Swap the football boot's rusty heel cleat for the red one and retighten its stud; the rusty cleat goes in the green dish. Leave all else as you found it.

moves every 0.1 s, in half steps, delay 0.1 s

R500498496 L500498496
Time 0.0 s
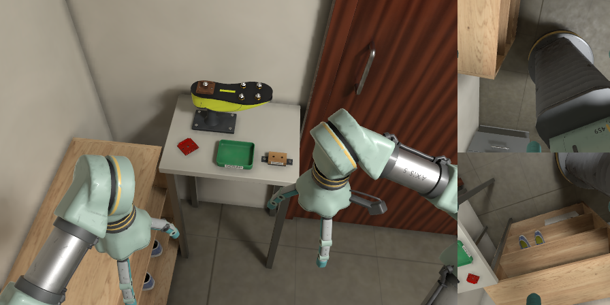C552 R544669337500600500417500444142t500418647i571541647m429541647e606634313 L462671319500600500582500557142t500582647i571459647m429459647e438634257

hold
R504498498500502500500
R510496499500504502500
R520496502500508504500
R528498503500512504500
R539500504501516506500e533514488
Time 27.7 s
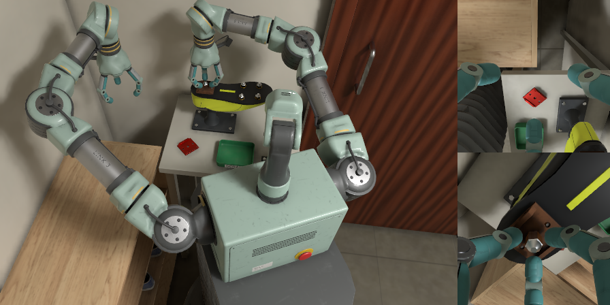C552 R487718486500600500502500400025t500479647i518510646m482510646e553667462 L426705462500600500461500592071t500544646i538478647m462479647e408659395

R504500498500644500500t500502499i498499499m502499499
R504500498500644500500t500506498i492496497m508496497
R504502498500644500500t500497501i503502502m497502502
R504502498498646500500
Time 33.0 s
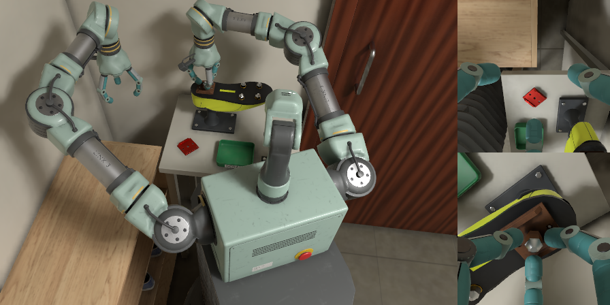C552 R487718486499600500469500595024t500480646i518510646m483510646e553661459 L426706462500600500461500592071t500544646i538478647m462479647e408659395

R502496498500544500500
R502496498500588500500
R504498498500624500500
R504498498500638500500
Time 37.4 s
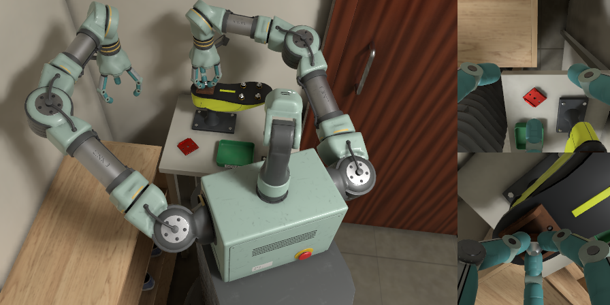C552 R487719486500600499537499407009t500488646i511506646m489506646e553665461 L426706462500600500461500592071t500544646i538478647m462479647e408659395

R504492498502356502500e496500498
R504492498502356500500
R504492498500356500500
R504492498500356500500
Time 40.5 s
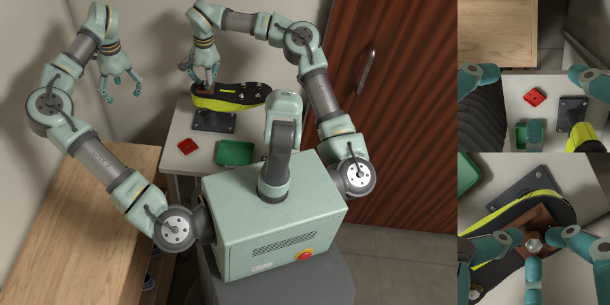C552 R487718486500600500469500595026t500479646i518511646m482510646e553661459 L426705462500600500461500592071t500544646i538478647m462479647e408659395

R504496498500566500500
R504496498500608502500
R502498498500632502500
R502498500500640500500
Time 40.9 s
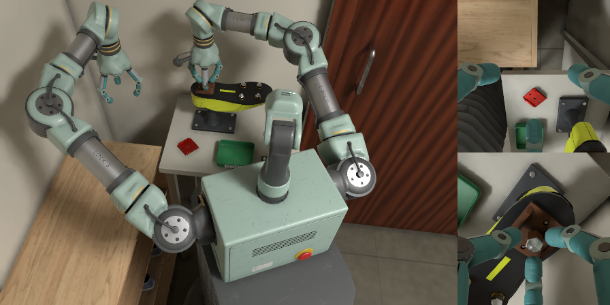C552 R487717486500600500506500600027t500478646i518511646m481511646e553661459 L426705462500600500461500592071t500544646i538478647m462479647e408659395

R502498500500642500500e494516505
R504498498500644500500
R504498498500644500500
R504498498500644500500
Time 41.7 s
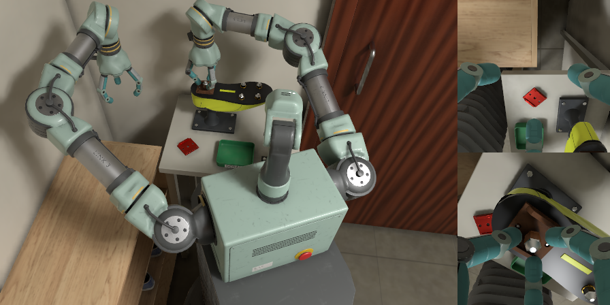C552 R487718486500600500599500489027t500478646i518511646m481511646e553663460 L426705462500600500461500592071t500544646i538478647m462479647e408659395

R502498498500644500500
R502498498500644500500
R504498498500642500500
R504498498500642500500e497518506
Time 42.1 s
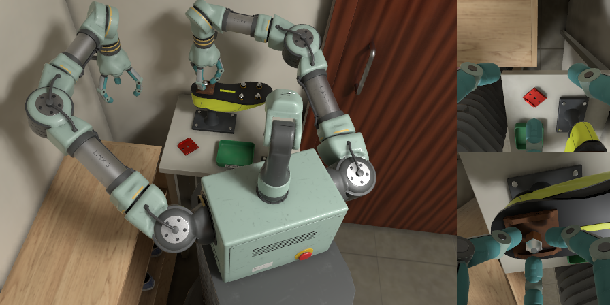C552 R487718486500600500560500420027t500478646i518511646m481511646e553664461 L426705462500600500461500592071t500544646i538478647m462479647e408659395

R504496498500644500500
R504498498500644500500t500501499i498499499m502499499
R504498498500644500500t500507498i490494496m510495496
R502500498500644500500t500502500i497498499m503498499
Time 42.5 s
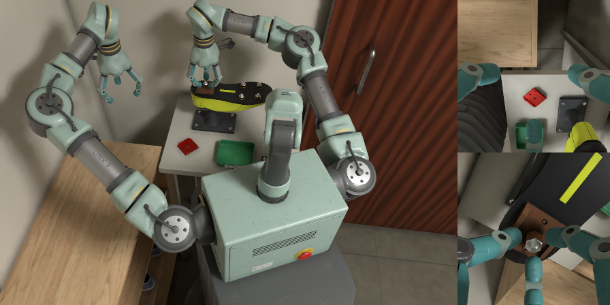C552 R487718486500600500484500401025t500479646i517510646m482510646e553666462 L426705462500600500461500592071t500544646i538478647m462479647e408659395

R502500498500644500500t500508497i490494495m510494495
R504500498500644500500t500499500i500500501m500500501
R504500498500642500500t500498502i505503503m496503503
R504500500500642500500i506505504m493504504
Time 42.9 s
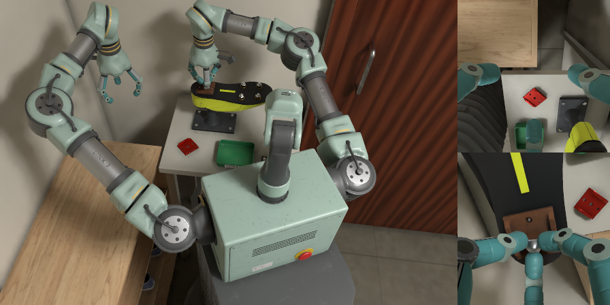C552 R487718486500600500417500444013t500484644i512506644m488507644e553668462 L426705462500600500461500592071t500544646i538478647m462479647e408659395

R504502498500644500500i505504503m494503503e493526507
R502500498500620500500t500505500i496498500m499500500
R504500498500576500500
R504500498t500506500i494496499
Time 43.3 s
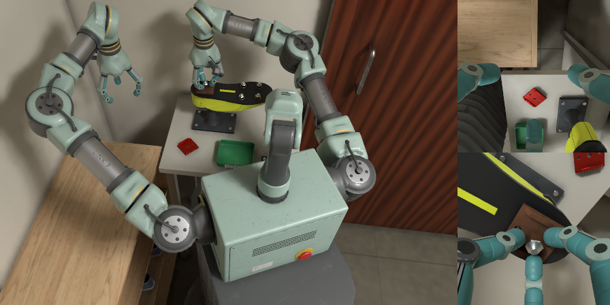C552 R487718486500600500401500516020t500484647i515509647m483510647e553671463 L426706462500600500461500592071t500544646i538478647m462479647e408659395

R502500498t500505500i495497500
R502500498500478502500t500504498i494497497m505497498
R502500498500434500500t500510494i486492491m514492493
R502500500500392500500t500517489i478487483m522487486
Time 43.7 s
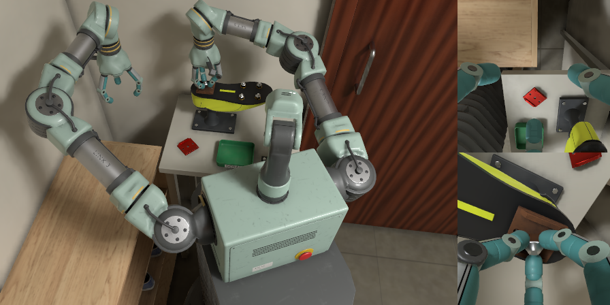C552 R487719485500600500402500519013t500487647i511507647m486508646e553672464 L426705462500600500461500592071t500544646i538478647m462479647e408659395

R502498500500368500500t500522486i474483479m525486482
R502496500500360502500t500524484i472482476m526485480
R502494500500356502500
R502494500500356502500t500523485
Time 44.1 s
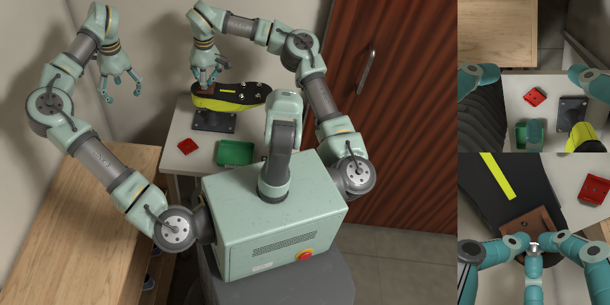C552 R487719486500600499414500449009t500488645i510507645m488507644e553670463 L426705462500600500461500592071t500544646i538478647m462479647e408659395

R502494498502356500500
R502494498502356500500
R502494498502356500500
R502494498500356502500
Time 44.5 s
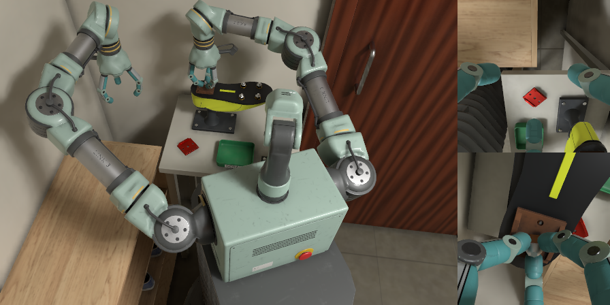C552 R487719486500600500478500403009t500488645i510507645m488507644e553667462 L426706462500600500461500592071t500544646i538478647m462479647e408659395

R502492498500356502500i473481476
R502492498500356502500
R504492496500356500500
R504492496500356500500
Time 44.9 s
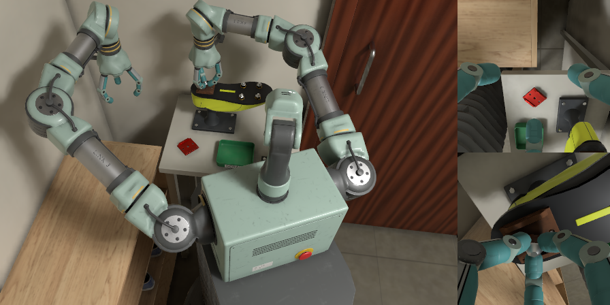C552 R487719486500600500555500417009t500488645i510507645m488507644e553665461 L426706462500600500461500592071t500544646i538478647m462479647e408659395

R504492496500356500500
R504492496500358500500
R504492496500358502500
R504490498500356502500i473480477e494502499
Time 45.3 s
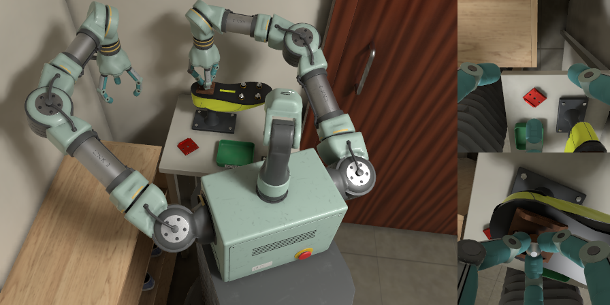C552 R487719486500600500599500483009t500488645i510507645m488507644e553663460 L426706462500600500461500592071t500544646i538478647m462479647e408659394

R504490498500356500500
R506490497500356500500
R506490497500356500500
R506490497500356502500
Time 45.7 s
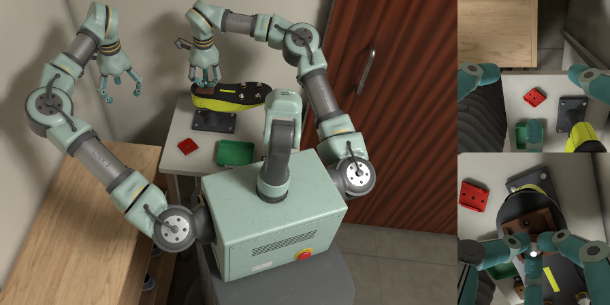C552 R487719486500600500580500560009t500488645i510506646m488507644e553663460 L426706462500600500461500592071t500544646i538478647m462479647e408659394

R506490497500356502500
R506490497502358500500
R504496498502356500500
R502500498500380500500
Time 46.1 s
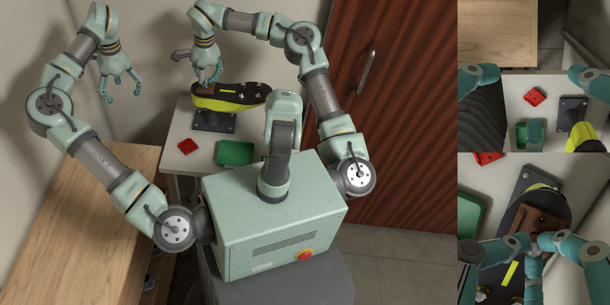C552 R487717486500600500512500599009t500488645i510506646m488507644e553661459 L426705462500600500461500592071t500544646i538478647m462479647e408659394

R500500500500424500500i474480476
hold
R504498498500490500500t500521487i476481480m522487484
Rt500516491i482484486m516490490
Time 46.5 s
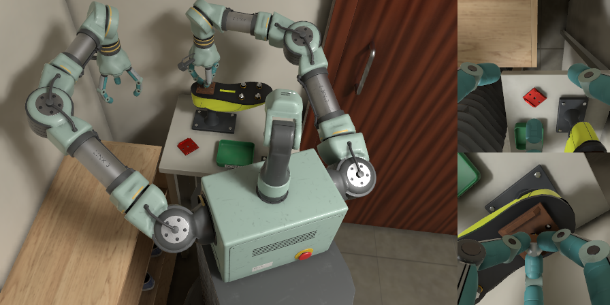C552 R487718486500600500469500595009t500488645i511506645m489507644e553661459 L426706462500600500461500592071t500544646i538478647m462479647e408659395

hold
R504496498
R502482498t500517490
R504466498
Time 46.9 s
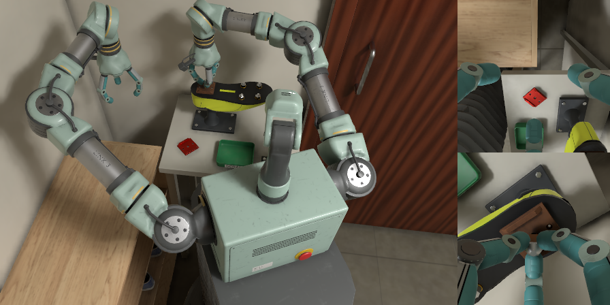C552 R487717486500600500469500595009t500487646i511505646m489507644e553661459 L426705462500600500461500592071t500544646i538478647m462479647e408659395

R511442495
R527430489
R562442475
R596462463 L506496499
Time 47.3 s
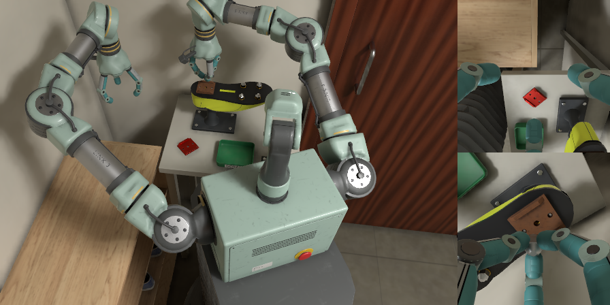C552 R489709485500600500469500595009t500487646i511505646m489507644e553656457 L426706462500600500461500592071t500544646i538478647m462479647e408659395

R624484454 L523498505
R635492448 L544500513
R635494448t501520488i478483483m518488487 L569504524500500500500
R635496446t501522486i476482480m521486485 L588504530
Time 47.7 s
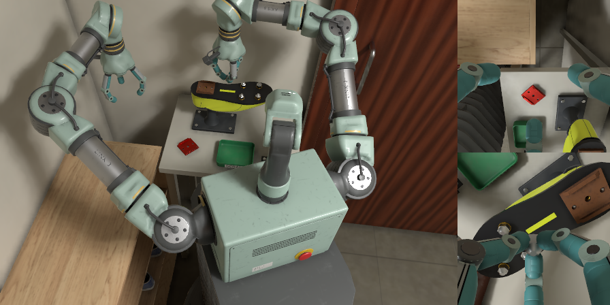C552 R508706478499600500469499595009t500487646i511505646m489507644e573651458 L430706463500600500461500592071t500544646i538478647m462479647e409659396

R633496447t501525484i473481477m523484482 L601506537
R633496447498500498500t501525484 L607506538
R631494449t501524484 L611506540
R623494452t501524484 L611506540
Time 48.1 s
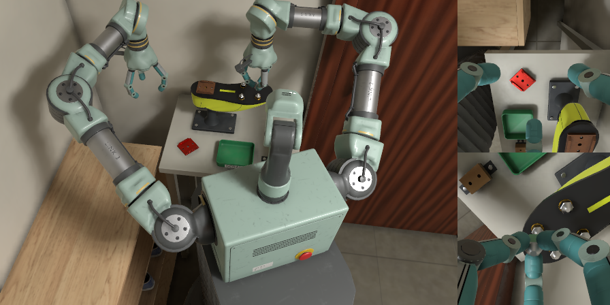C552 R529705470499600500469499595009t500488646i511505646m489506644e596651456 L445707470500600500461500592071t500544646i538478647m462479647e417659404

R602496458 L611506540
R575496467 L611508540
R544498481 L609506540
Rt501519489i479484483m516488489 L607508540
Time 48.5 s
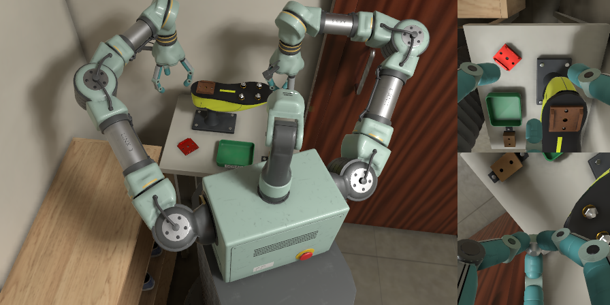C552 R546705463499600500469500595009t500488645i511505646m489506644e614652450 L464708477500600500461500592071t500544646i538478647m462479647e428659414

Rt501517490i481485485m514489491 L603506539
Rt501518490 L597506535
Rt501518490 L580504527
L561502519502498498500
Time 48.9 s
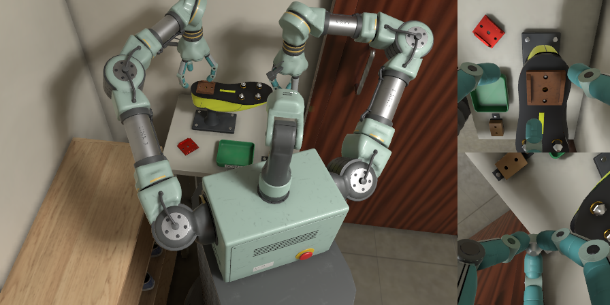C552 R548705463500600500469500595009t500487646i511505646m488506644e616653449 L481710484500600500461500592071t500544646i538478647m462479647e443660423

L535500510
hold
Rt501519489 L504498498500500500500
hold
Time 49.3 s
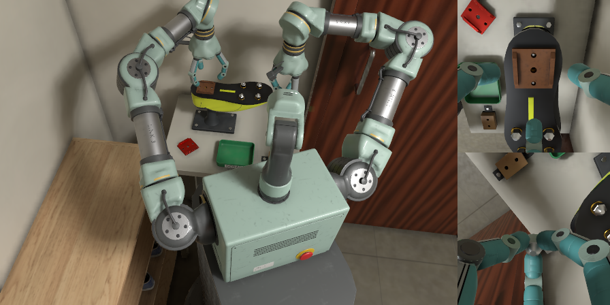C552 R548705463500600500469500595009t500487646i511505646m488506644e616653449 L487710486500600500460500592071t500544646i538478647m462479647e450661426

L500498496
hold
hold
L498498496
R496496496 L494498497
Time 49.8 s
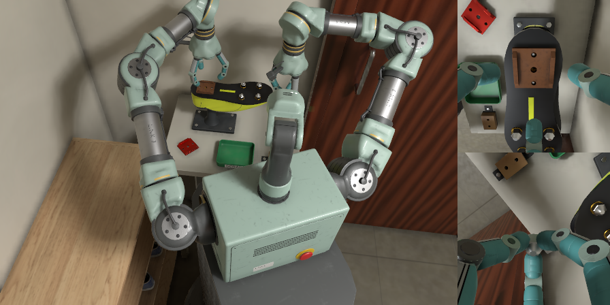C552 R548705463500600500469500595009t500487646i511505646m488506644e616653449 L487710486500600500460500592071t500544646i538478647m462479647e450661426

Rt501519489m513489491
hold
hold
Rt501519489
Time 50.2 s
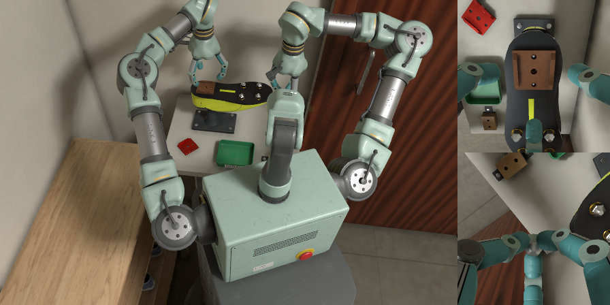C552 R547705463500600500469500595009t500487646i511505646m488506644e616653449 L487710486500600500460500592071t500544646i538478647m462479647e450661426

Rt501519489
Rt501519489
Rt501519488 L500500496
Rt501519488 L505506493
Rt501519488 L509510495
Rt501519489 L511514495
Rt501519489 L511514495
Rt501519489m512489491 L511514495e503520510
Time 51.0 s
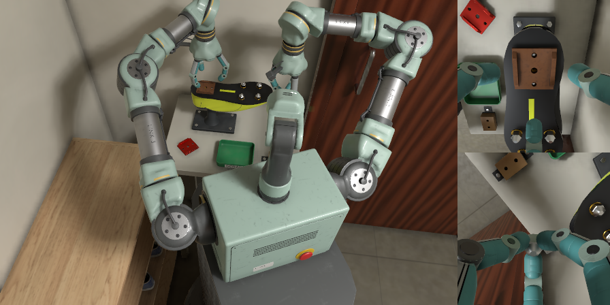C552 R547705463500600500469500595009t500487645i511505646m488506644e616653449 L488712486500600500460500592071t500544646i538478647m462479647e450662426

Rt501519489 L511514495
Rt501519489 L511514495
Rt501519489 L509512495
Rt501519489m512489492 L507512495
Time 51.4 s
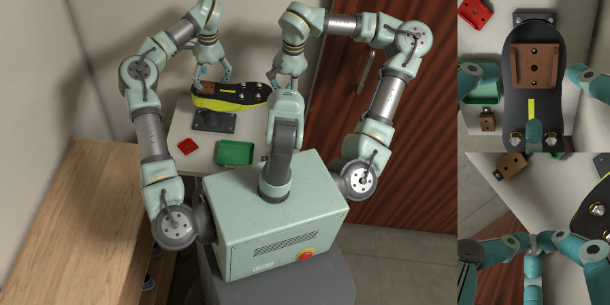C552 R547705463500600500469500595009t500487645i511505646m488506644e616652449 L490715485500600500460500592071t500544646i538478647m462479647e450664428

Rt502519489 L506512495
Rt502519489 L504514496
Rt502519489 L502514498
Rt502520489 L500514498
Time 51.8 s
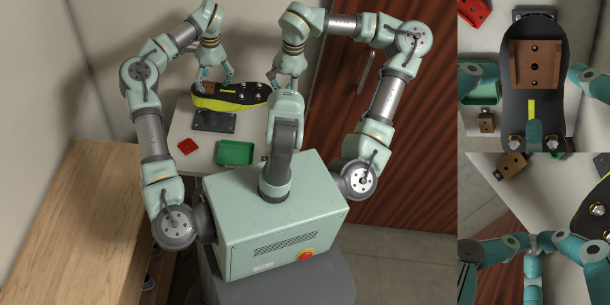C552 R547705463500600500469500595009t500487645i511505645m488506644e616652449 L492717485500600500460500592071t500544646i538478647m462479647e450666428

Rt502520489 L500512496
Rt502520489 L500512496
Rt502520488 L498514496
Rt502520488 L498514496
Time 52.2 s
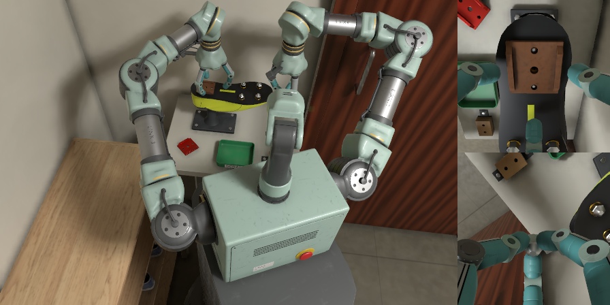C552 R547705463500600500469500595009t500487646i511505645m488506644e616652449 L492720485500600500461500592071t500544646i538478647m462479647e449667429

Rt502520488 L498512496
Rt502520488
Rt502520488
Rt502520488 Lt500498500i497501500m503501500
Rt502520488 Lt500493499i490505498m510505498
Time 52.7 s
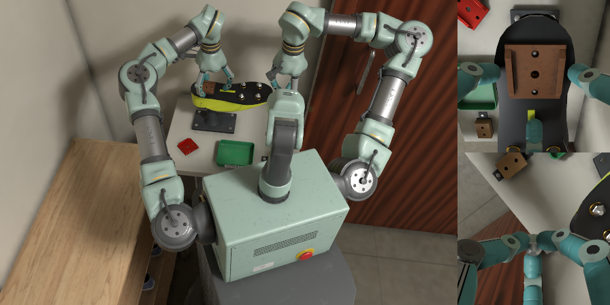C552 R547705463500600500469500595009t500487646i511505645m488506644e616652449 L492722485500600500460500592071t500544646i538479647m462479647e449669429

Rt502520488 Lt500486497i482510495m518510495
Rt502520488 Lt500482496i478512493m522512493
Rt502520488 Lt500489498i488507497m511506497
Rt502520488 Lt500491499i492508498m502501501
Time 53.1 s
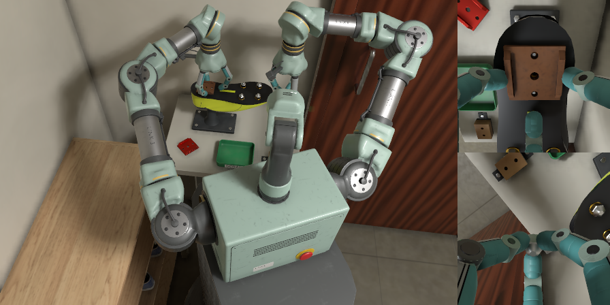C552 R547705463500600500469500595009t500487646i511505645m488506644e616653449 L491722485500600500460500592049t500537645i529481645m478487643e449669429

Rt502520488m511489492 Lt500488497i488513496m502501500
Rt502520488 L502500496t500486497i486514495m504503499
Rt502520488 Lt500484495i483516493m508505496
Rt502520488 Lt500483495
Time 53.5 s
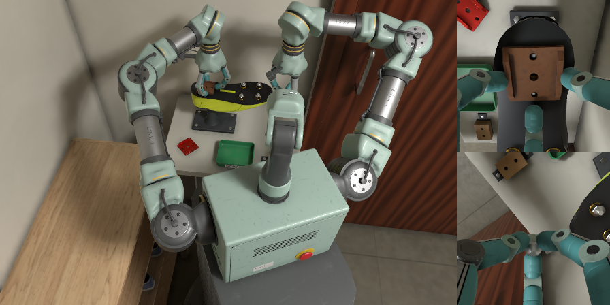C552 R547705463500600500469500595009t500487646i511505645m488506644e616652449 L491722485500600500460500592043t500536646i528481645m484491642e449669429

Rt502520488 Li483517492
Rt502520488 Lm502501500
Rt502520488
Rt502520488 Lm500500501
Rt502520488 Li484518492
Rt502520488m511490493
Rt502520488 L502498496
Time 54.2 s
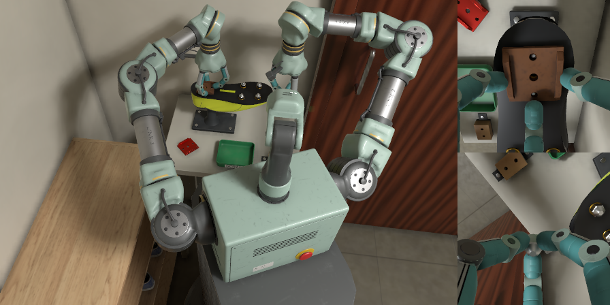C552 R547705463500600500469500595009t500487646i511505645m488506644e616652449 L491722485500600500460500592039t500536646i528481645m489494640e449669429

Rt502521488 L502490496
Rt502520487i482484485 L504480496
Rt502520487 L505462489i484519492
Rt502520487 L505448477500502500500
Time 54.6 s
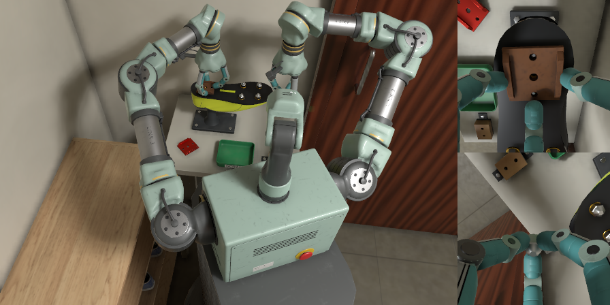C552 R547705463500600499469500595009t500487646i511505645m488506645e616653449 L491721485500600500460500592039t500536646i528480645m489494640e449668429

Rt502520488 L510456443500508500500
Rt502520488 L513474404500514500500i486521493
Rt502520488 L520498373500520500500
Rt502520488 L525510362500526500500
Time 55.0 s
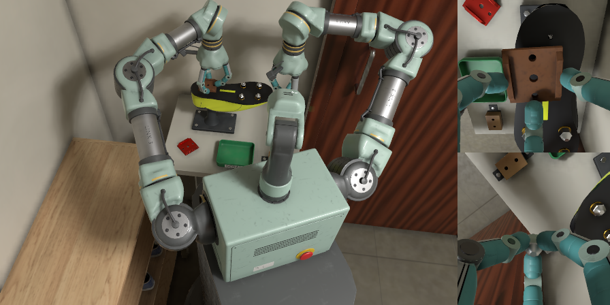C552 R547705463500600500469500595009t500487645i511505645m488506645e616652449 L493715478500600500464500593038t500536646i527480645m489494640e446663426

Rt502520488 L530526370500534498500
Rt502520488 L533538384500542498500i487522492
Rt502520488 L533552404500548498500
Rt502520488 L535562420498550500500
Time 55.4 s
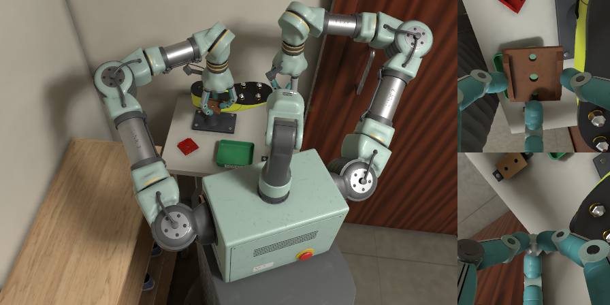C552 R547705463500600500469500595009t500487645i511505645m488506645e616653449 L498718457500600501481499598038t500536646i527480646m489494640e437665422

Rt502520488 L537582437498544500500e507560525
Rt502520488 L543602451498538500500
Rt502520488 L545618471500526500500
Rt502520488 L545620489
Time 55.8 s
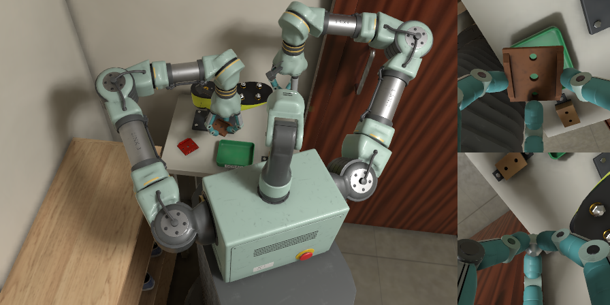C552 R547705463500600500469500595009t500487645i511505645m488506645e616653449 L504731446500600500506500600039t500536646i527481646m489494640e437673426

Rt502520488 L538604500
Rt502520488 L528580501500500498500
Rt502520488 L516548500
Rt502520488 Li488522492
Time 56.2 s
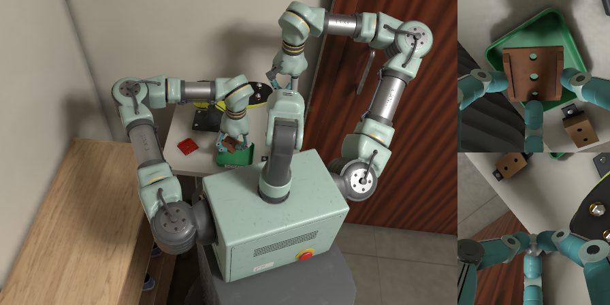C552 R547705463500600500469500595009t500487645i511505645m488506645e616653449 L511749445500600500513500599039t500536646i527481646m489494640e442685431

Rt502520488
Rt502520488
Rt502520488
Rt502520488
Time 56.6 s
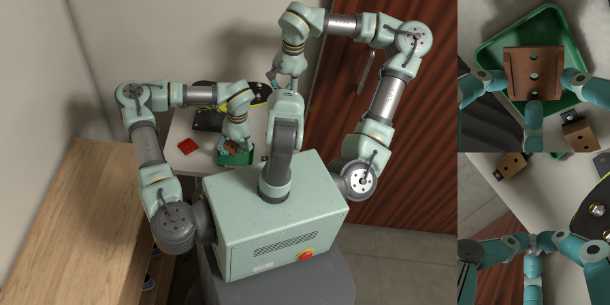C552 R547705463500600500469500595009t500487645i511505645m488506645e616653449 L512752445501600500512500599039t500536646i528482646m489494640e443687431

Rt502520488 L498500496
Rt502520488 L498504496
Rt502520488i482483485 L498510496
Rt502520488 L500514496
Rt502520488 L500514496
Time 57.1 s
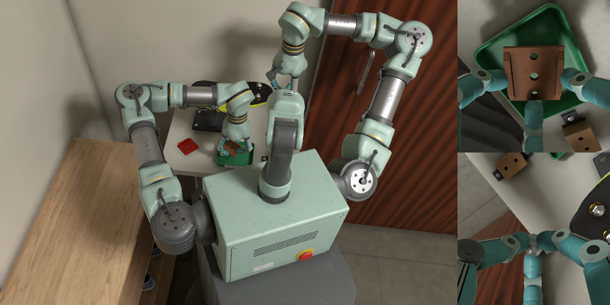C552 R547705463500600500469500595009t500487645i511505645m488506645e616653449 L512753445501600500512500599039t500536646i528482646m489494640e443688431

Rt502520488 L500514496
Rt502520488 L498514496500500502500
Rt502520488 L498514496t499483495i488522492
Rt502520488 L500514496
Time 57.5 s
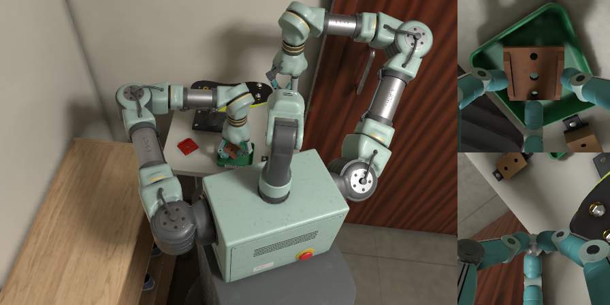C552 R547705463500600500469500595009t500487645i511505645m488506645e616653449 L512756445501600500512500599039t500536646i528482646m489494640e443690432

Rt502520488 L500514498
Rt502520488 L500514498
Rt502520488 L498514498
Rt502520488 L498514498
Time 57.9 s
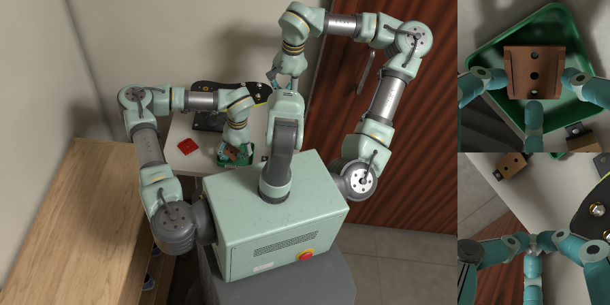C552 R547705463500600500469500595009t500487645i511505645m488506645e616653449 L512759445500600500512500599040t500536646i530483646m489494640e443691432

Rt502520488 L500514498
Rt502520488 L500512498t500490498i491511497
Rt502520488 L500508498t500499500i499501500
Rt502521488 Lt500501500i501500500m499499500
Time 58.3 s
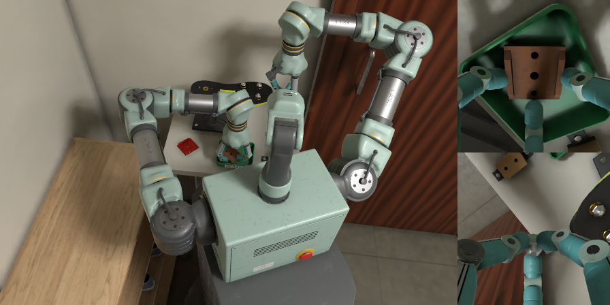C552 R547705463500600500469500595009t500487645i511505645m488506645e616653449 L512762445500600500512500599040t500536646i530482646m489494640e443693432

Rt502521488 Lt500502500i502499500m497498501
Rt502521488 Lt500503500i504499500m496498501
Rt502521488m510490493 Lt500505500i506498500m490494503
Rt502521488 Lt500506499i507497500m483490504
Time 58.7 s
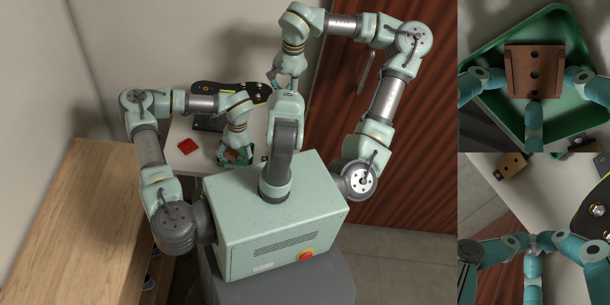C552 R547705463500600500469500595009t500487645i511505645m488506645e616653449 L512762445500600500512500599045t500539647i531481646m487492641e444694432

Rt502521487 Lt500506500m483490505
Rt502521487 Lt500503500i505497500m487492503
Rt502521487 L500482496t500500501i504498501m492495502
Rt502521487 L498464498m493496501
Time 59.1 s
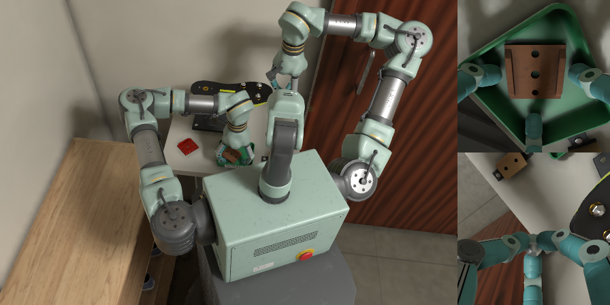C552 R547705463500600500469500595009t500487645i511505645m488506645e616653449 L512762445500600500512500599066t500545646i537479646m469482646e444694432

Rt502521487 L494440499500496498500m494497501
Rt502521487 L486430500500490498500i499500500
Rt502521487 L468442504497474494500m498499500
Rt502521487 L449464508495458491500
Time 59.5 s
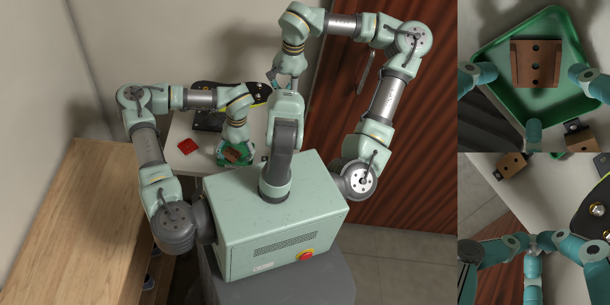C552 R547705463500600499469500595009t500487645i511505645m488506645e616653449 L511755445500600500511500599073t500544647i540477647m462478647e442689431

Rt502521487 L433486512492446487500i499501500
Rt502521487 L425496515494440485500
Rt502521487 L423500513494440485500
Rt502521487 L425500513496440484500
